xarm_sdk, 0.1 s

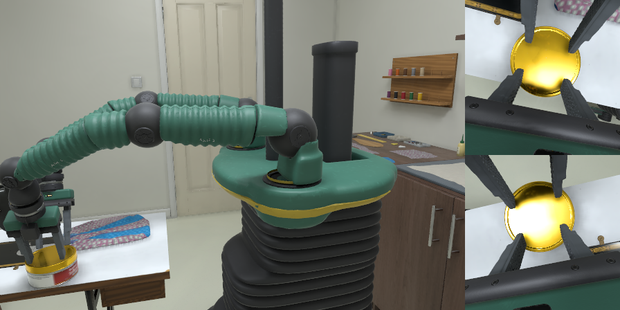R 658 -74 81, 0 34 -94, 100 0 0, 60. L 659 -1 80, 0 -34 -94, -100 0 0, 65. Base. Camera 361 905 520, -22 -95 -23, -97 23 -3
right.set_servo_cartesian([658.5, -73.9, 80.7, -179.9, -20.0, 89.7])
right.set_gripper_position(465)
left.set_servo_cartesian([658.8, -1.2, 80.3, 179.9, -20.0, -89.9])
left.set_gripper_position(506)
base.move(0.0, 0.0, 0.0)

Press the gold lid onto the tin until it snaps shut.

right.set_servo_cartesian([648.1, -87.1, 114.7, -179.8, -20.0, 89.7])
right.set_gripper_position(712)
left.set_servo_cartesian([648.3, 11.9, 114.4, 179.8, -20.0, -89.9])
left.set_gripper_position(707)
base.move(0.3, 0.0, 0.0)
